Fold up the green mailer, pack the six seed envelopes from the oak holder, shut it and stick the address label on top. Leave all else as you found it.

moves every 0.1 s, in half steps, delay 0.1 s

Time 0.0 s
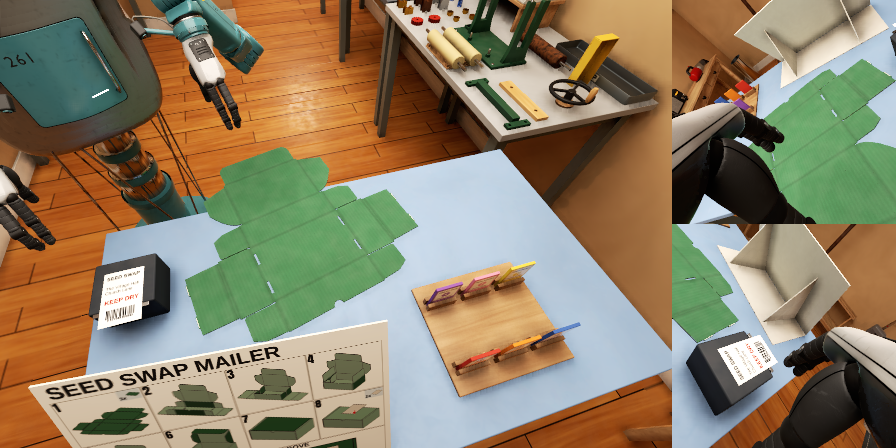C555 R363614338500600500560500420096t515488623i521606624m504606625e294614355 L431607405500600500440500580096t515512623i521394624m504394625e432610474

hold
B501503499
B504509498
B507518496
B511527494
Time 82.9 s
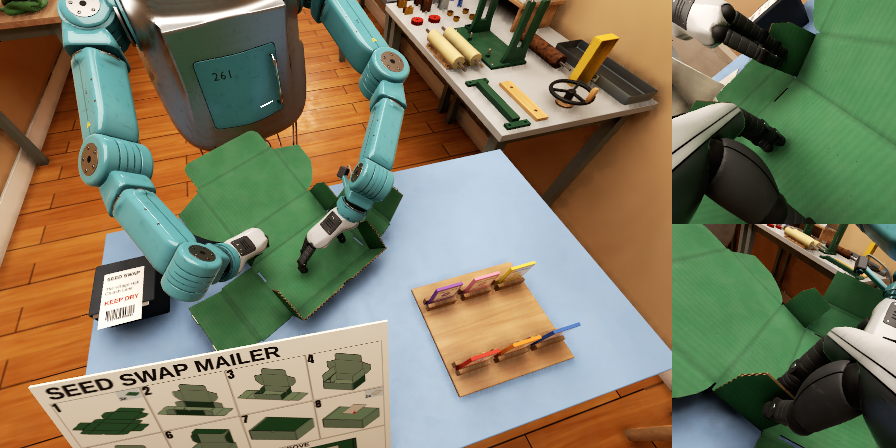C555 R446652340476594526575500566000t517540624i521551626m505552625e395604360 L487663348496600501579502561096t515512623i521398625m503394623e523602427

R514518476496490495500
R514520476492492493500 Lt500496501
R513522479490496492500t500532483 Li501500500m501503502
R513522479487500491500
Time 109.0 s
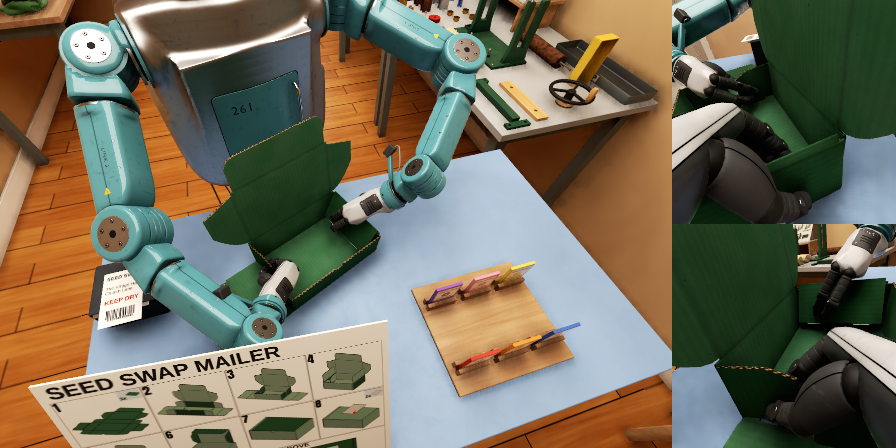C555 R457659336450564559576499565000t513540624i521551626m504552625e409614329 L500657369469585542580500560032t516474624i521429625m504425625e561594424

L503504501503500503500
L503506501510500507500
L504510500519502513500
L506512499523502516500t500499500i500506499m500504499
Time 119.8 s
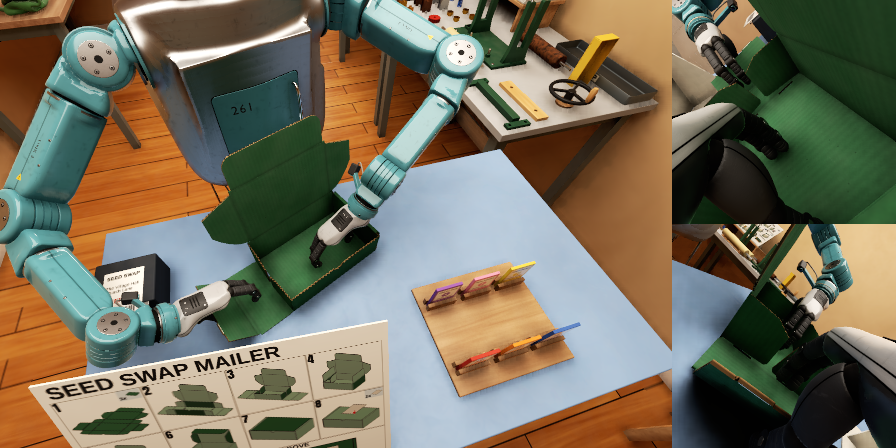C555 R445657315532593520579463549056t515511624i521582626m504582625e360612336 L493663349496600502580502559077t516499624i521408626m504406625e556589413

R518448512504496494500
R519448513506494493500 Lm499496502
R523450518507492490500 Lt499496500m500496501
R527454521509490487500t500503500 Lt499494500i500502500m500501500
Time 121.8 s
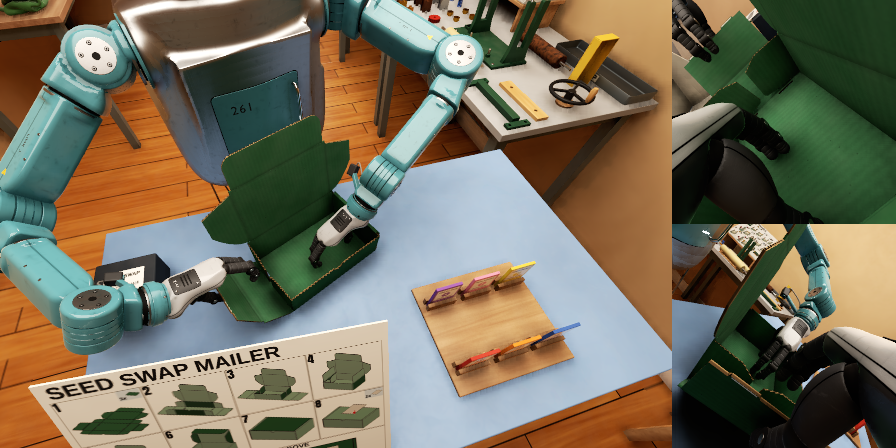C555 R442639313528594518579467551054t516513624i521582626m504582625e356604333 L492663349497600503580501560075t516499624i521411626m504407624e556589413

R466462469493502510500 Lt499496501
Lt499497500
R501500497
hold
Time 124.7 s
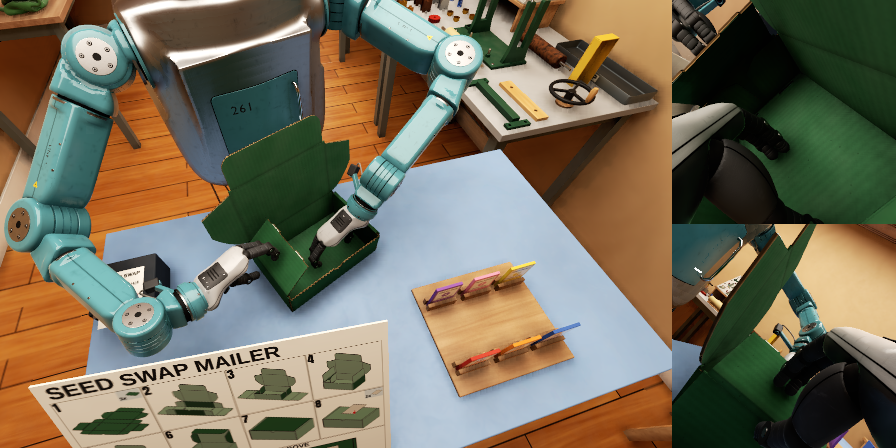C555 R458643329545578544559437551040t515520624i521574626m504576625e370618335 L492663349497600503580501560076t516499624i521410626m505408624e556589412

R514524516491494528500
R511516510484494538500
R510514508482492543500
R509516509484492542500
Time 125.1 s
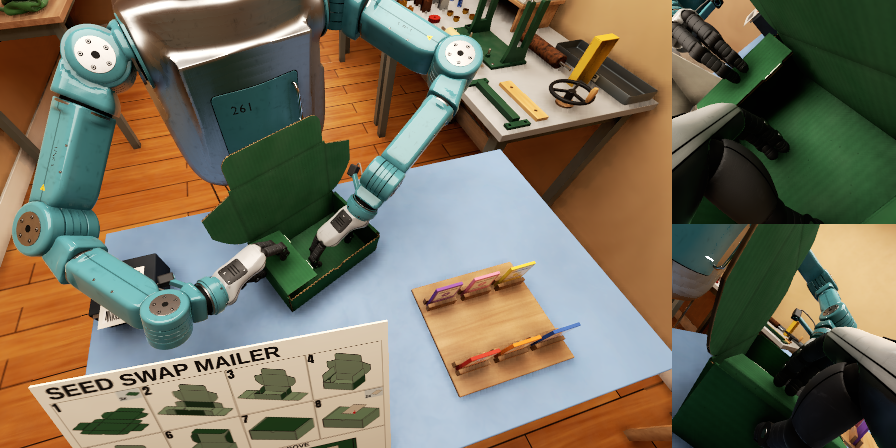C555 R460648332525588540568455558040t515519624i521574626m504575625e375615331 L492663349497600503580501560076t516499624i521410626m505408624e556589412

R507520510487494543500
R505522511488496542500t501501500
R502522510488496542500m500498500
R501522508493496538500
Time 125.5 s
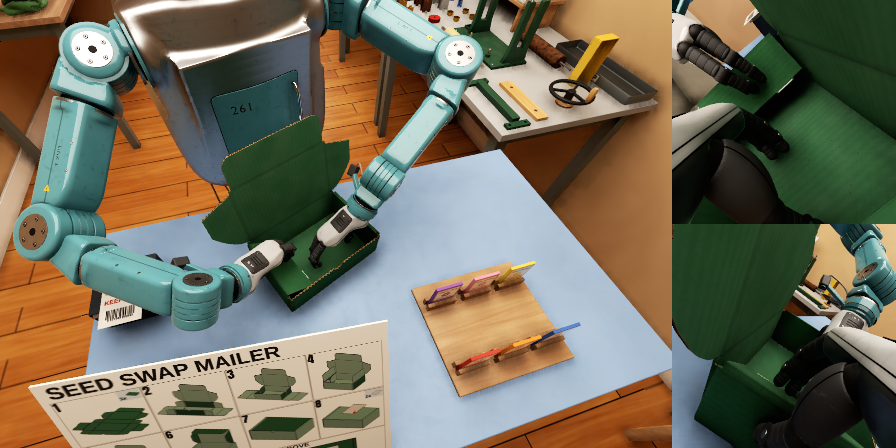C555 R460652334494595531575484564041t515518624i521574626m504575625e383611327 L492663349497600503580501560076t516499624i521410626m505408624e556589412

R501522506501498532500e541490488
R502518504504500524500
hold
Rt500502500
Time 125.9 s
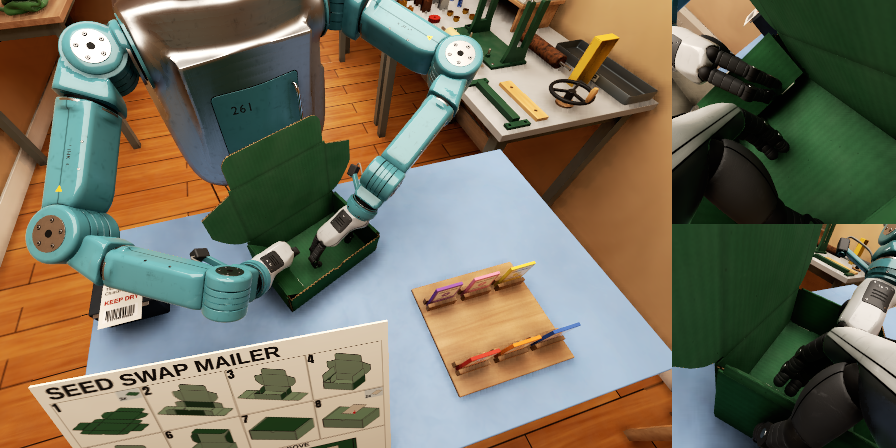C555 R459656336474591531576500565041t515518624i521574626m504574625e389610325 L492663349497600503580501560076t516499624i521410626m505408624e556589412

hold
Rt500503500
R501504497500500511500
R502508495502504530500
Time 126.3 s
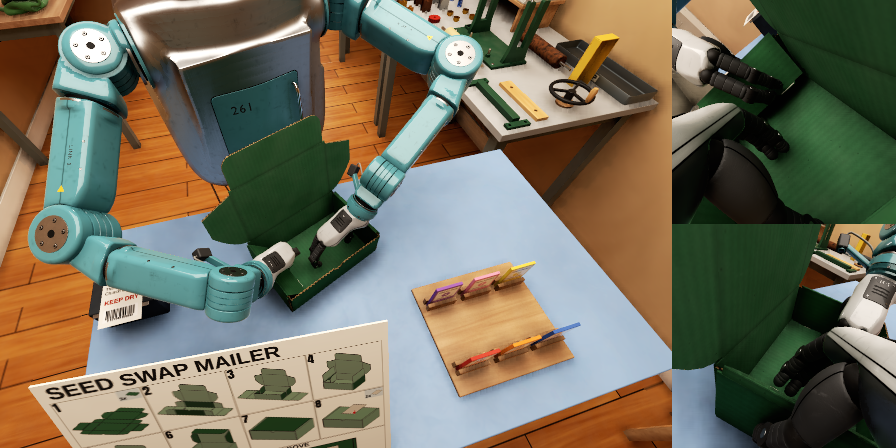C555 R459656336473591531576501565041t515518625i521574626m504574625e390610325 L492663349497600503580501560076t516499624i521410626m505408624e556589412

R504512494504506542500
R503512492503506547500
R502512490501506546500
R502512490502506543500t500499500
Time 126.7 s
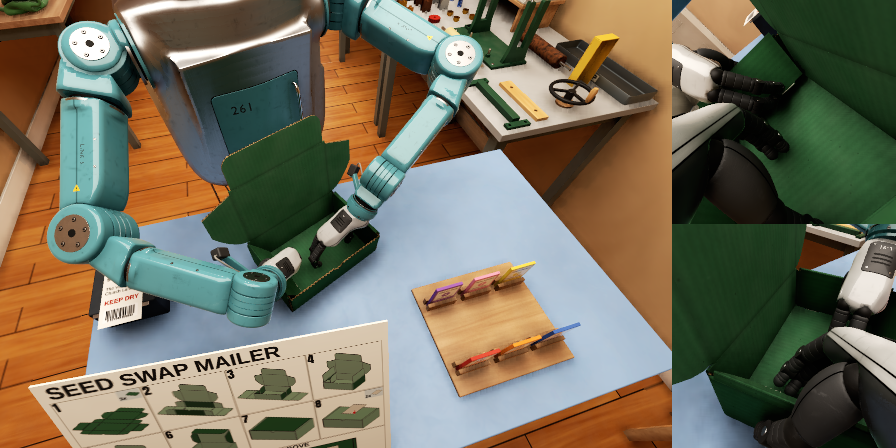C555 R459657335449579534575522562038t515521625i521574626m504574625e403608324 L492663349497600503580501560076t516499624i521410626m505408624e556589412

R499510492500504535500t500505500i500494500
R497508493501502522500m499500500
R495506494500500509500t499500500i500490500
R495504494t500505499i500497499m500497500
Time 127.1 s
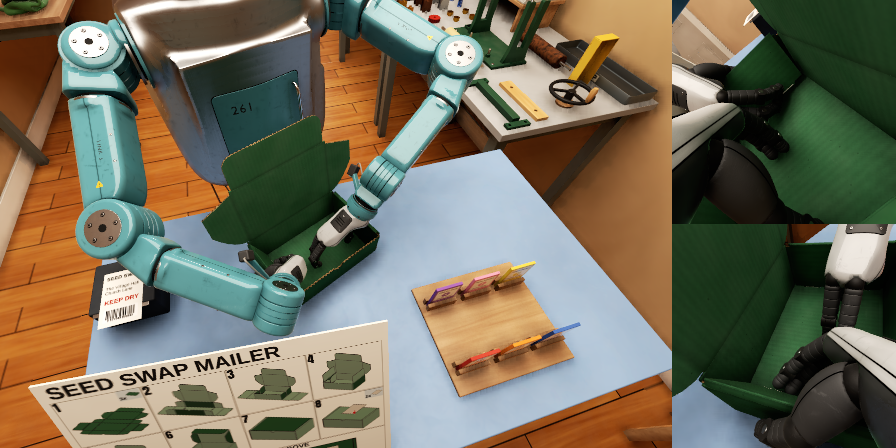C555 R458658334435566537571536561034t516524625i521569626m504576625e410607325 L492663349497600503580501560076t516499624i521410626m505408624e556589412

R495504494t501518495i499490497m500491498
R492504493t503530489i499483493m501487496
R492502493t502528489i499480492m500485495
Ri499480493m500485496
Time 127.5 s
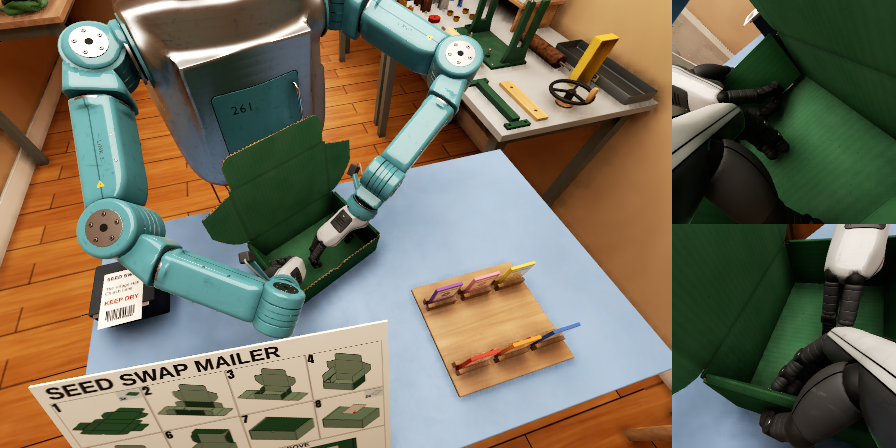C555 R457658333434566536570537561019t516534622i521564624m504572624e409607325 L492663349497600503580501560076t516499624i521410626m505408624e556589412

Rt502521492m500486496
Rt502521492i499481494m501486496
Rt502523491i500481493m501485495
Ri500480493m501485495
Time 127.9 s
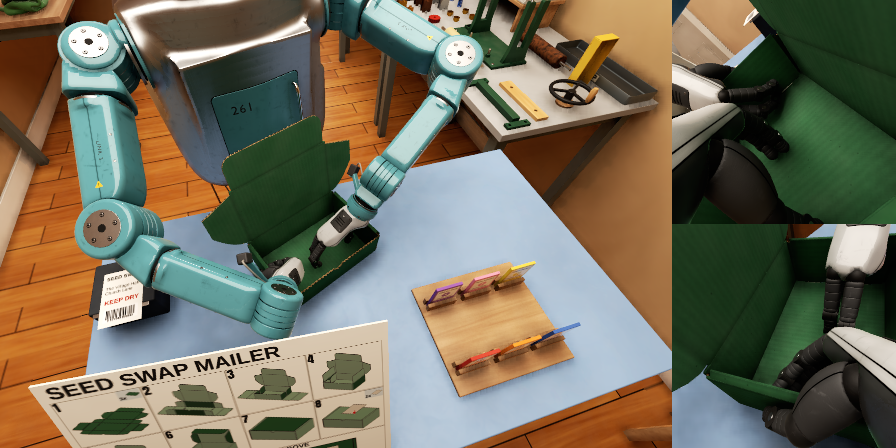C555 R457658333434566536570537561015t516535622i520561624m504570625e409607325 L492663349497600503580501560076t516499624i521410626m505408624e556589412

Rt502525490
hold
Rt502526489i498483492m500489496
hold
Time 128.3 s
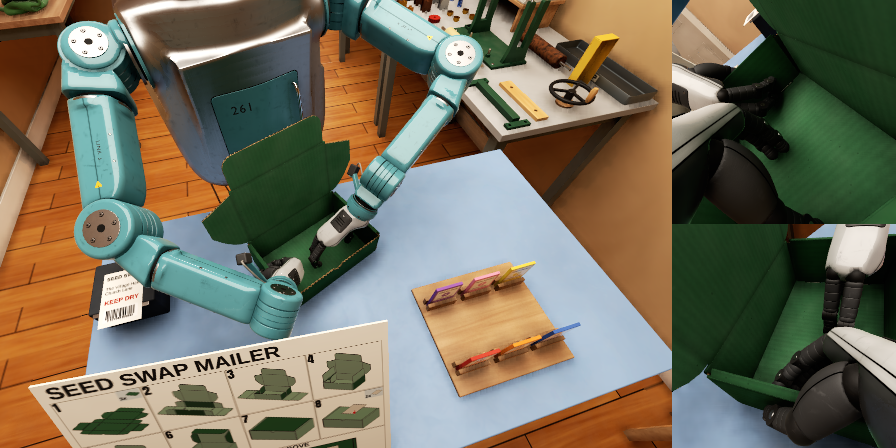C555 R457658333434566536570537561009t516537622i522558624m505565624e409607325 L492663349497600503580501560076t516499624i521410626m505408624e556589412

R499504498508500494500t502521492i498486494m500491497
R497506497519500483500t501517494i499488496m500492498
R497508497525500473500t501514495i499490496m500494498
R495510498527500472500t501512496i500490497m500496499
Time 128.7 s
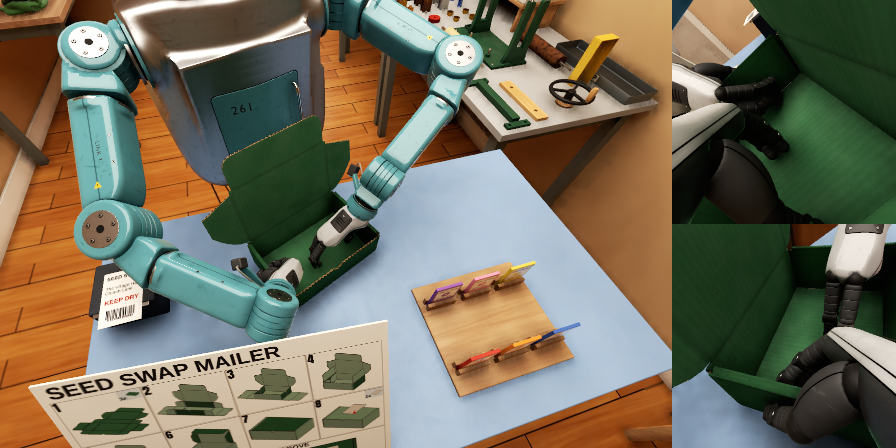C555 R456658333440568542573525563008t516537623i521558624m504562624e407609326 L492663349497600503580501560076t516499624i521410626m505408624e556589412

R496512500524500476500t500511496i500491496m500498499
R496514500520500480500t500510497i500491497m500499500
R496516500514500487500t499510497i499492497
R496518500509500496500t499510497i499493498m500501500
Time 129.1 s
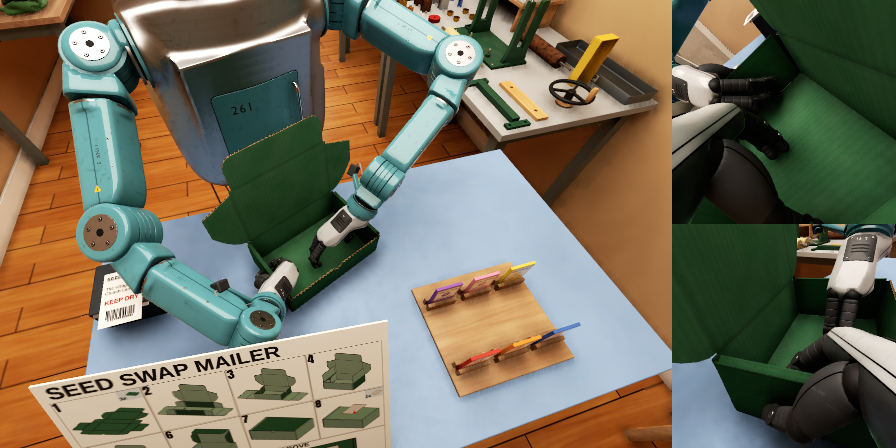C555 R457658333452570553575502566008t517536623i521557624m504560623e406611327 L492663349497600503580501560076t516499624i521409626m505407624e556589412

R496520500508502503500i500494498
R494522501t500512496
R494524501507504506500
R491528500510504507500
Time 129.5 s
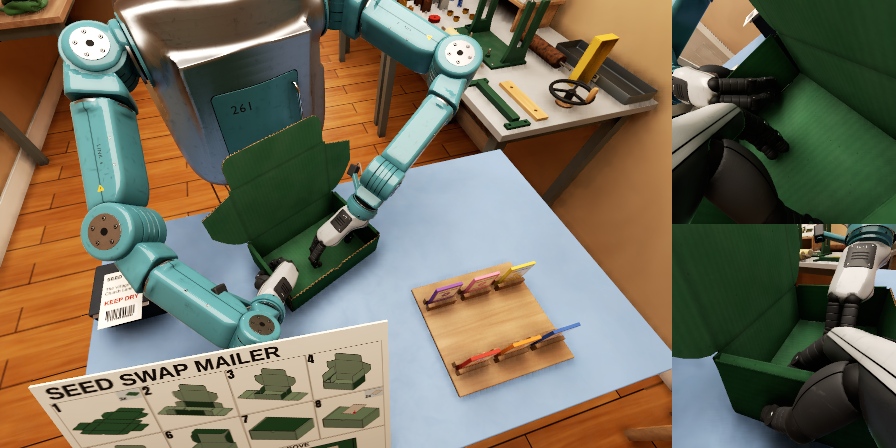C555 R457659333452570553575500566009t517535623i521557624m504561623e407611327 L492663349497600502580501560076t516499624i521409626m504407624e556589412

R491530500
R491532500510504508500
R490530502513506509500i499497499
R490530502
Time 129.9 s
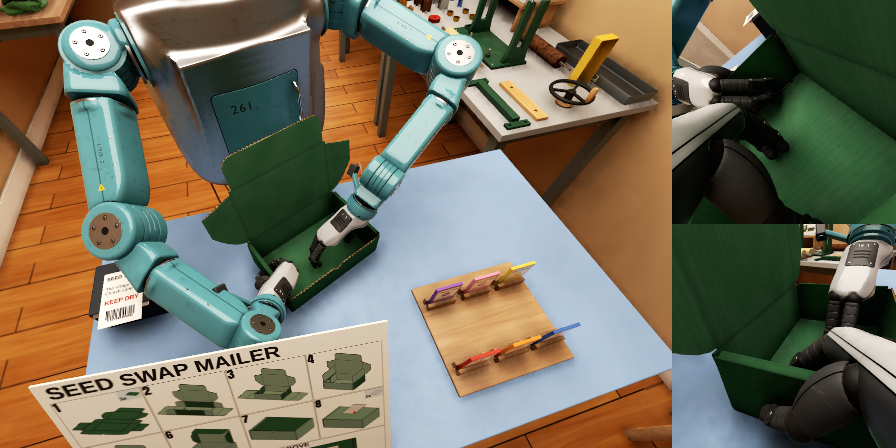C555 R457659333452571552574501567008t518535623i521555623m504561623e408611327 L492663349497600502580501560076t516499624i521409626m504407624e556589412

hold
hold
R492516501512506508500t498510497i500498499m500501501 L504474505
R490506502509506505500t499507498i500499500 L505422506e518450510
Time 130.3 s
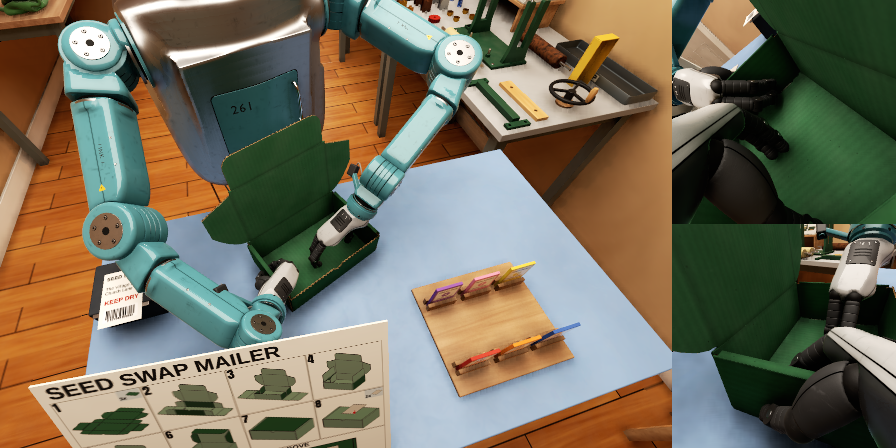C555 R457660333452571552574501567008t518535623i521555623m504561623e407612327 L492663349497600503580500560076t516498624i521409626m504407624e556588413

R491496504505506502500t499502500i500499500m500501500 L505382502501500502500t500500501i500499500m500501501e519432513
R494488505502504499500t500498500i500499499m500500499 L515384513501500502500t500497500i500501499m500503500e523436527
R500484504493504490500t501498500i500500499m500501499e468490492 L543410533501496506500t500495500i500501500m500501500e535458559
R501488502483502481500t501497500i500501500m500502500 L572440553500494511500t500489500i500505500m500503500e546482593
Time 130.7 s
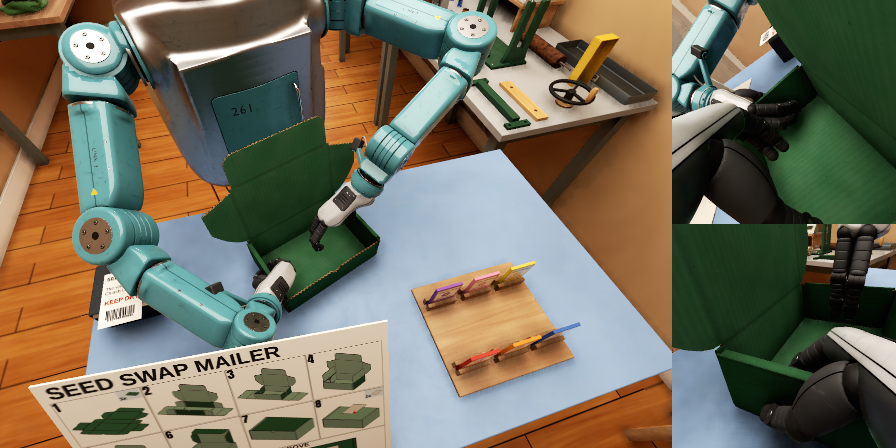C555 R456658333455573551575501566010t518534624i521557624m504562623e401611326 L495640352496600504580501560072t516496624i521409625m504410625e562576420

R500490500477502478500t500498500i500502500m500503500 L591458566499494512500t499497500m500504500e549496618
R500492500474500477500t500494500i500507501m500506501 L597464575497494512500t500494500i500505500m500503500e539504631
R500494500474500477500t498493500i500508501 L600468576498492514500t501484498i500512499m500507499e526504631
R500494500474500477500i500508501m500503501 L602470575499492513500t500496500i500504500m500504500
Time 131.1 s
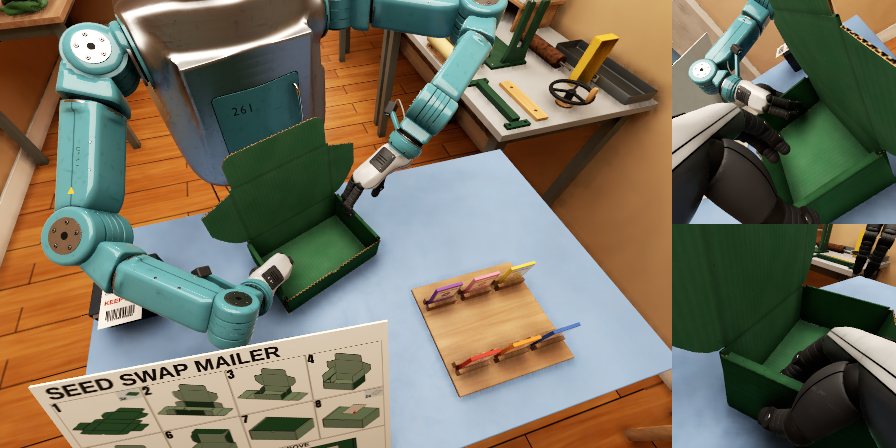C555 R456656332468587537576500566019t518530624i521562624m504567623e390610325 L514631366487599501576509564060t515489624i521415626m504413625e571575446

R498494501474500477500t498496501i500505501m500501502 L603472574499492512500i500504500m500505500
R499494498474500477500i500503501 L606474571495490509500m500504501
R500498500485500485500m500501501 L610484565489486505500m500503500
Rt499500500i500501500 L615494556485482500500
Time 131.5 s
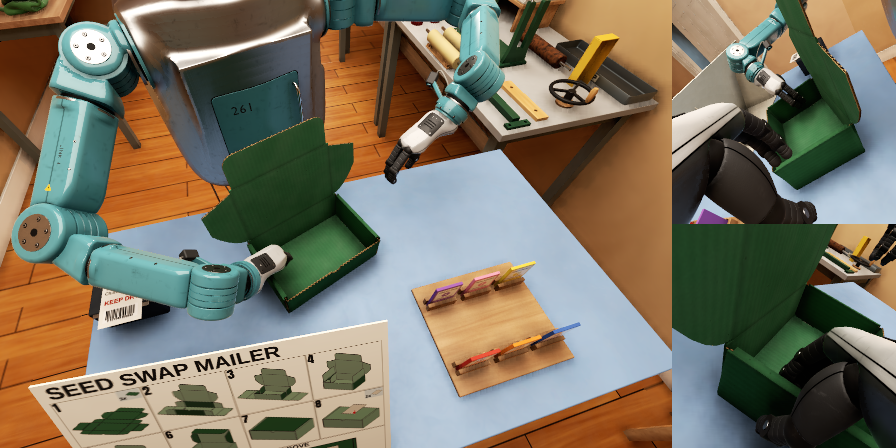C555 R457655332482596521576500565029t516525624i521568625m504569625e382609325 L533625379480598497571517568051t515485624i521420625m504419625e570576465

L621500549483478497500
R500500500 L612502544482478495500
L570502528489486496500
L526502510
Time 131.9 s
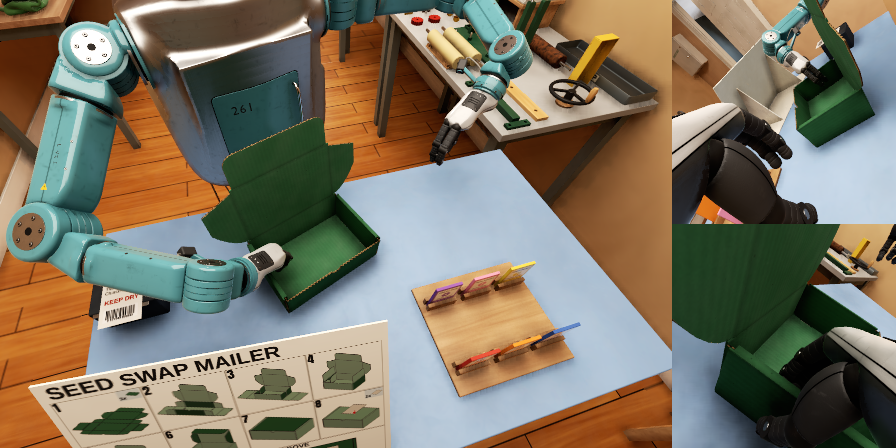C555 R457655332484597519576500565029t515525624i521569625m504569626e381609326 L559624390483597480560526576051t515486624i521421625m504420625e565575484

hold
hold
hold
hold
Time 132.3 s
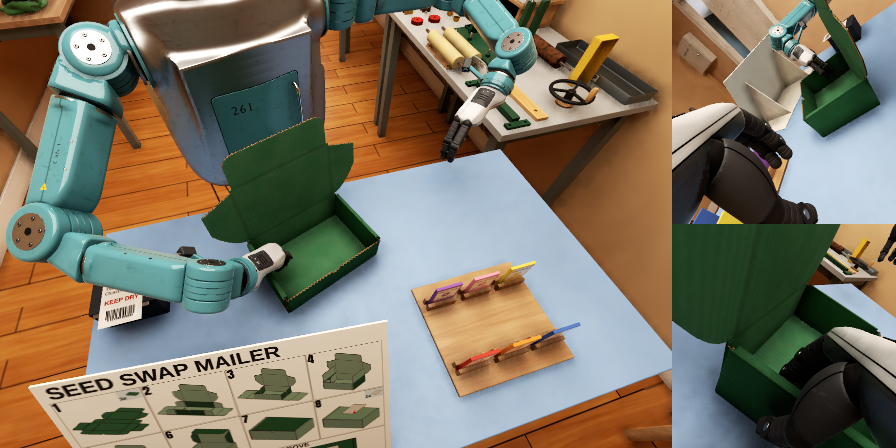C555 R457655332484597519576500565029t515525624i521569625m504569626e381609326 L561624391484597480560526576051t515486624i521421625m504420625e565575484

L498500501
R498500501
hold
hold
R500500500
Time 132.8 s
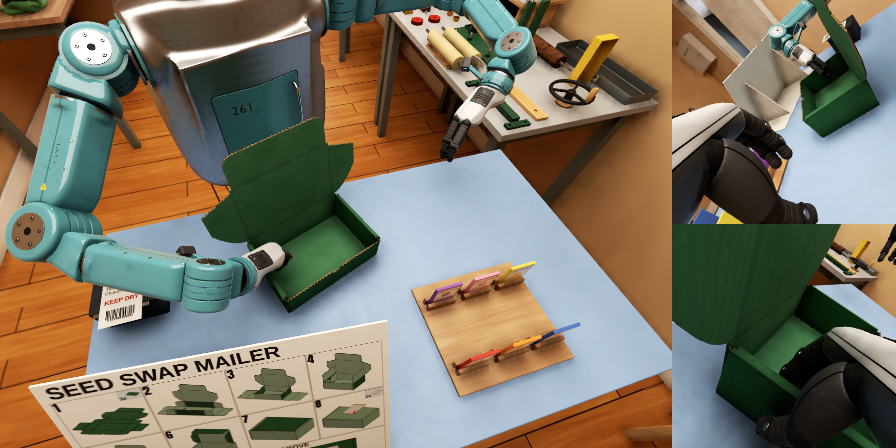C555 R457655332484597519576500566029t515525624i521569625m504569626e381609326 L560624391484597480560526576051t515486624i521421625m504420625e565575484

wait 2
R502500499 B500501498
R504500498 B499502496
R507502497500498500500 B499504494
R506500495500496500500 B498505492
R510500493500494500500 B498505490
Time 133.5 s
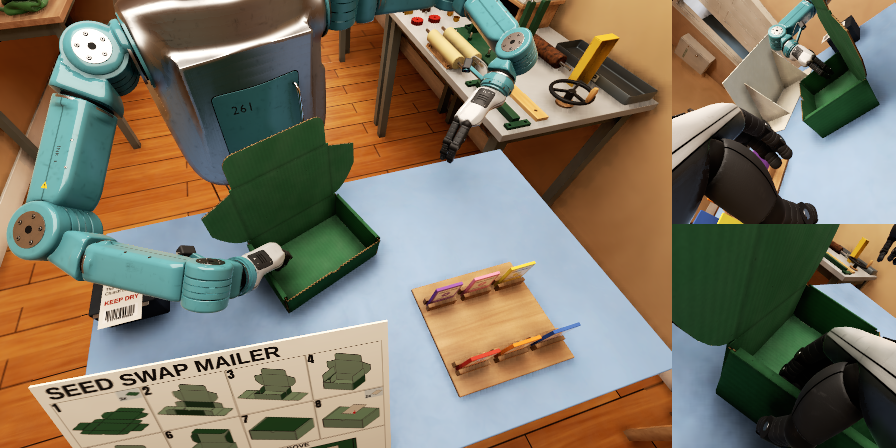C555 R457655332484597519576500565029t515525624i521569625m504569626e382609328 L560624390484597480561525575051t515486624i521421625m504420625e567575483

R510500493498494501500 B498506488
R510502493500494500500 B498508486
R514500492500494500500 B497509484
R516500491500494500500 B497509483
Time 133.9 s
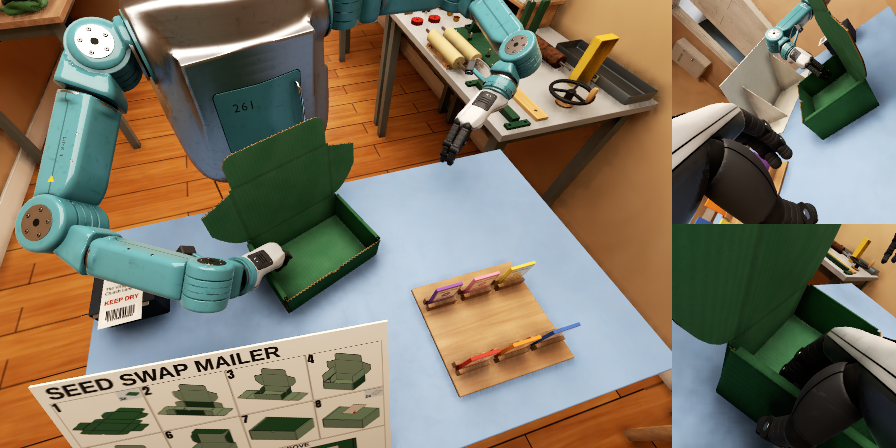C555 R457655332484597519576500565029t515525624i521569625m504569626e383609332 L561624387483597481564525573051t515486624i521421625m504420625e571575480

R515500489500492500500 B497510482
R517502488500492500500 B496511481
R519500489498492501500 B496511480
R518500487498492501500 B496511479
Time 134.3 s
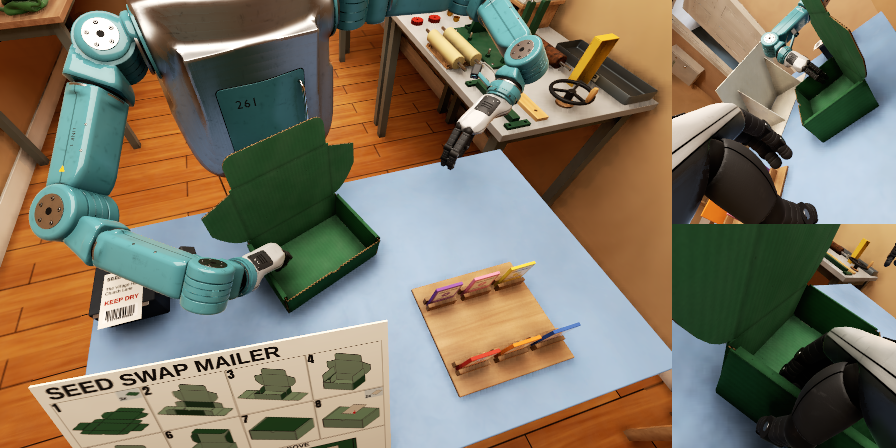C555 R457655332484597519576500565029t515525624i521569625m504569626e386608337 L560624384482597482568525569051t515486624i521421625m504420625e576575476

R518500487500490500500 B496512478
R520500487500490500500 B496513477
R520500487500490500500 B496513476
R520500487500490500500 L500500500 B496513476
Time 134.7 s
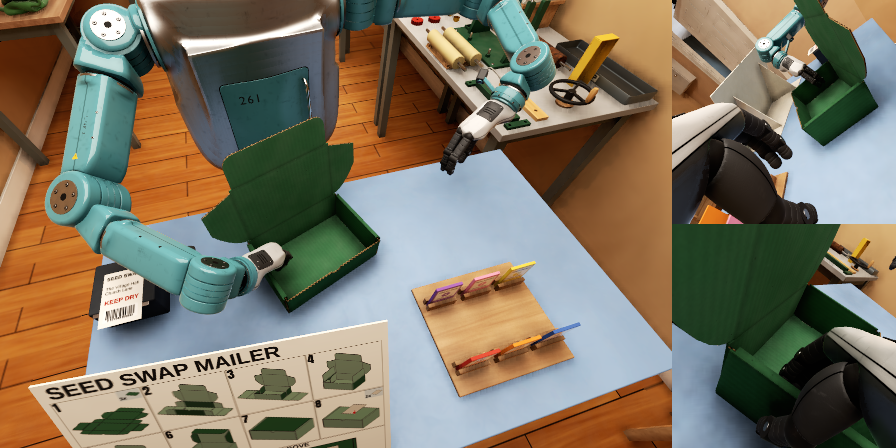C555 R457655332484597519576500565029t515525624i521569625m504569626e390607344 L560624380481597483572525564051t515486624i521421625m504420625e582575470

R520500487500490500500 B496513477
R520500487500490500500 B496513477
R520500487498490501500 B496512477
R518500487498492501500 B496512478
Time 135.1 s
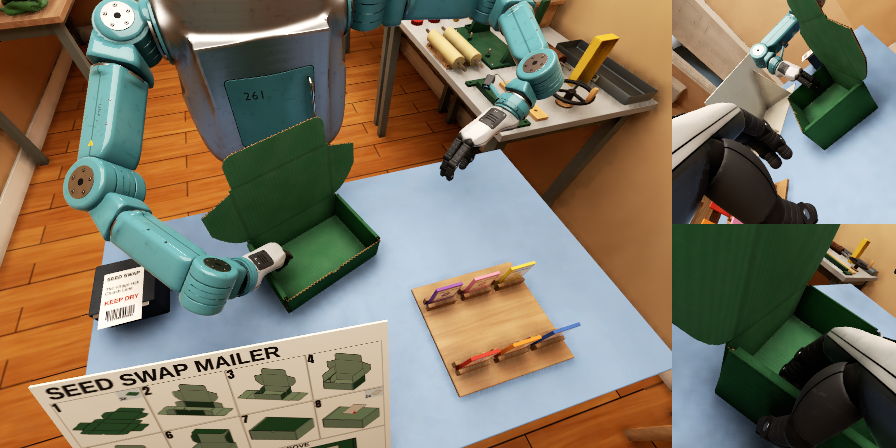C555 R457655332484597519576500566029t515525624i521569625m504569626e396606350 L559624375479597485577525559051t515486624i521421625m504420625e588575463

R517500488500492500500 B496512479
R519500489500492500500 B496511479
R519500489500492500500 B496511480
R515500489500492500500 B497510481
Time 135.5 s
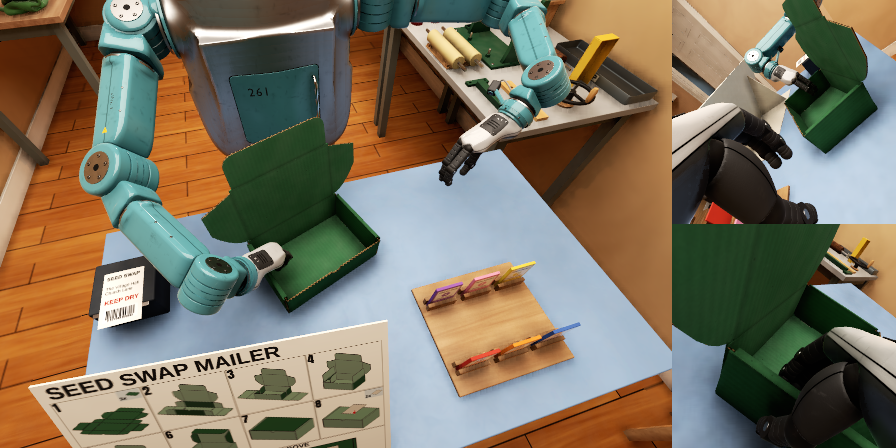C555 R457655332484597519576500565029t515525624i521569625m504569626e401604356 L558624371478597486581525554051t515486624i521421625m504420625e592575458

R513500490500492500500 B497509483
R513500490498494501500 B497508485
R512500492498494501500 B497508486
R510500493500494500500 B498507488
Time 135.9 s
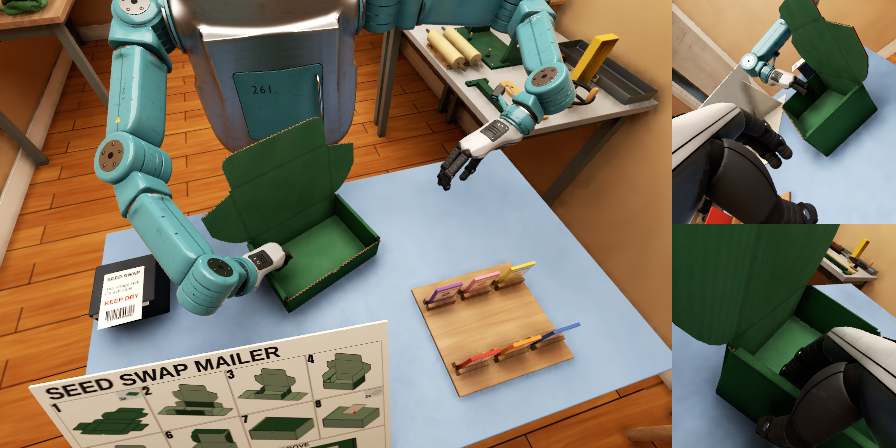C555 R457655332484597519576500565029t515525624i521569625m504569626e406601360 L557624368478597487583525549051t515486624i521421625m504420625e596575453

R508500494 B498506490
R508500494500496500500 B499504492
R505500496 B499503493
R504500498 B499502495
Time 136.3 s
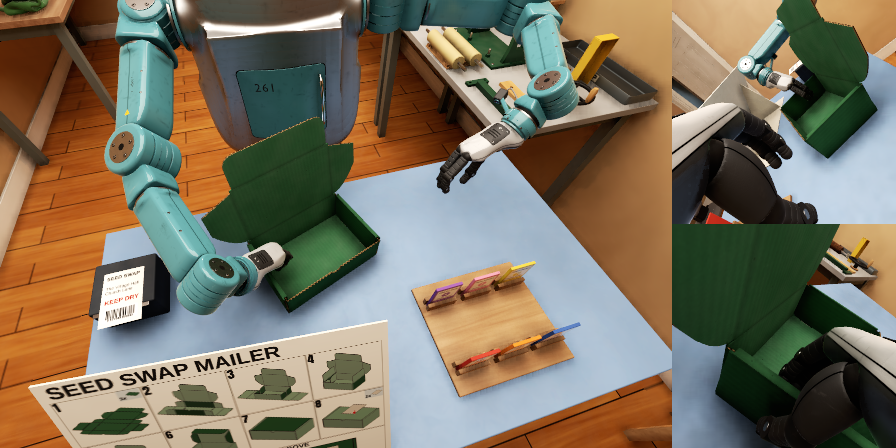C555 R457655332484597519576500565029t515525624i521569625m504569626e410600362 L556624366477597488585525547051t515486624i521421625m504420625e597575450

R502500499
hold
hold
hold
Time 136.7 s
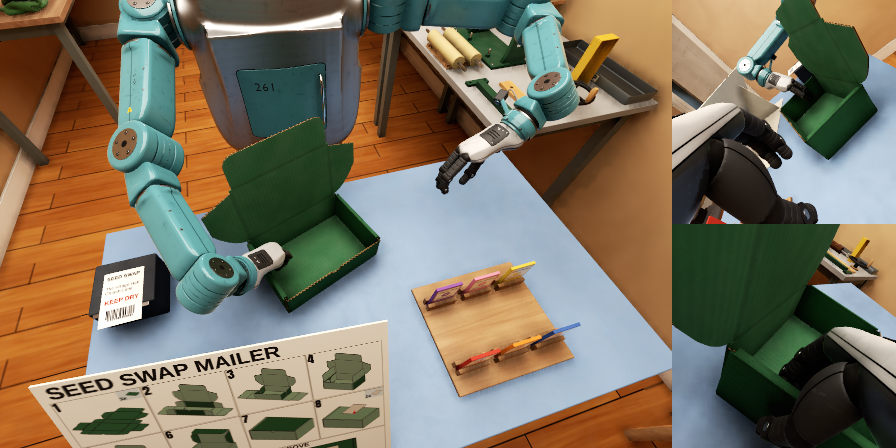C555 R457655332484597519576500565029t515525624i521569625m504569626e410600362 L556624366477597488585526546051t515486624i521421625m504420625e597575450

R497502499500502500500t500505500i500495500m500495500
R496502500500506500500
R495504498500506500500t500505500i500495500m500494500
R497504497499506498500t500505500i500495500m500494500
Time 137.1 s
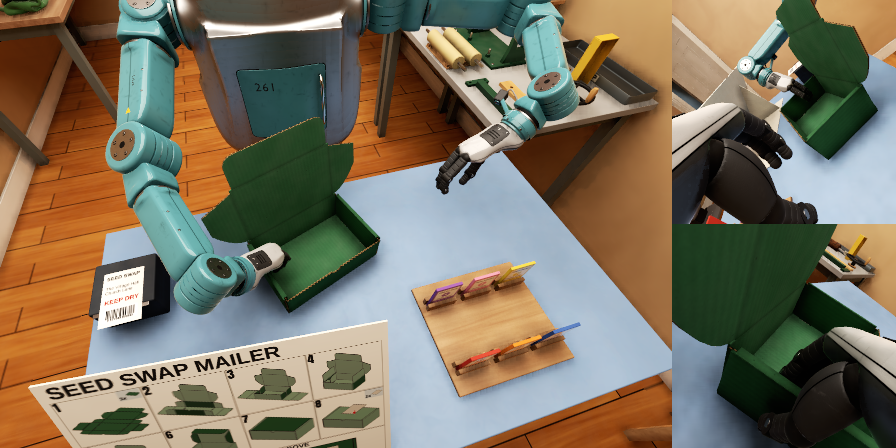C555 R456655332484597519578500563020t515529624i521564625m504565626e408600362 L556624366477597488585526546051t515486624i521421625m504420625e597575450

Ri500495500m500494500
R499500503500504500500t500504500i500495500m500494500
R494500511500514500500t500505500i500495500m500494500
R487502521500526500500i500495500m500494500
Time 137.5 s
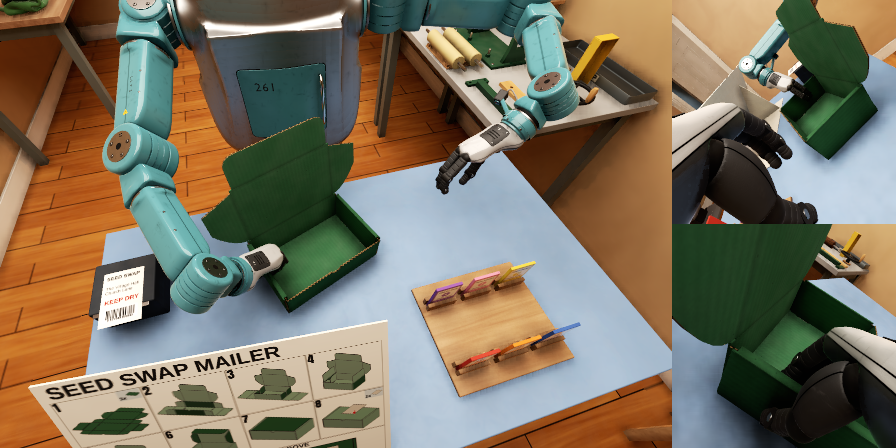C555 R456656333486597520581500558009t516534625i521558626m504558626e404602363 L556624366477597488585526546051t515486624i521421625m504420625e598575450

R483502532500534500500t500501500i500494500m500499500
R484502538500540500500i500494500m500500499
R488502542500548500500t500508498i500496499m500496498
R491500548502552499500t502522492i499490495m500491496
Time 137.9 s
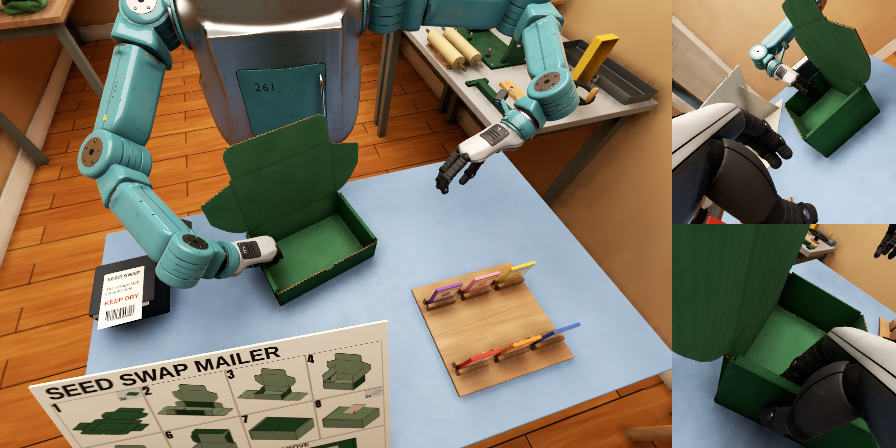C555 R453656340492597522595501532007t515533625i521554626m504557626e385609368 L556624366477597488585526546051t515486624i521421625m504420625e597575450

R496500554502556499500t504533485i499483490m500487494
R503502556502560499500t506536482i499480489m501485493e418514548
R510500557502562499500t506535483i500480490
R517500558502564499500i502479490
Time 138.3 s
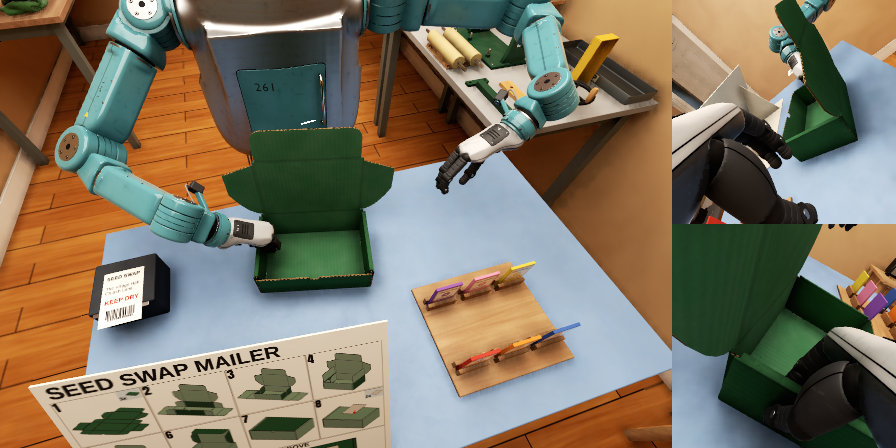C555 R454656352502597524599501490003t516536624i519554625m505554625e368613378 L556624366477597488585526546051t515486624i521421625m504420625e598575450

R525500557500564500500t504534483m500489494
R533500553500564500500
R538500546502562499500
R542500540501562497500
